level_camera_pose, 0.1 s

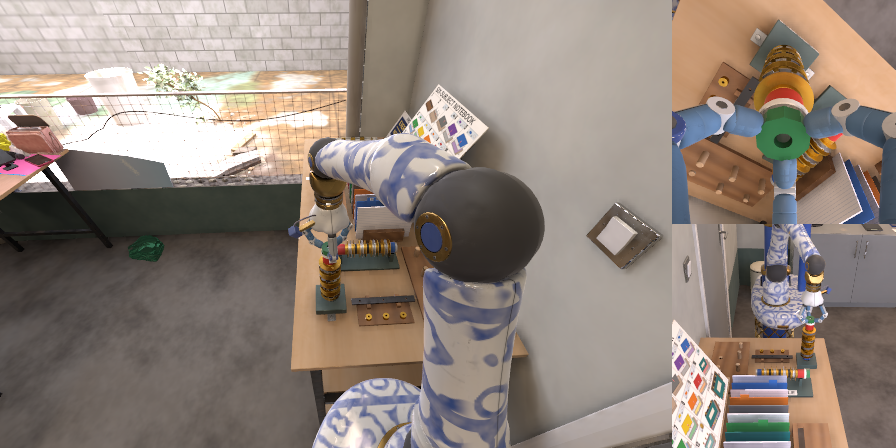R -16 501 450, -1 100 -1, -18 1 98, 31, tips 0 -25 132, 20 12 132, -19 12 131. Base. Camera 734, 0 68 74, 100 0 0
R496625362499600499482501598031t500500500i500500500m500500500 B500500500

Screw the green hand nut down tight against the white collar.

R496625362499600500528500596017t500511494i486490490m513491491
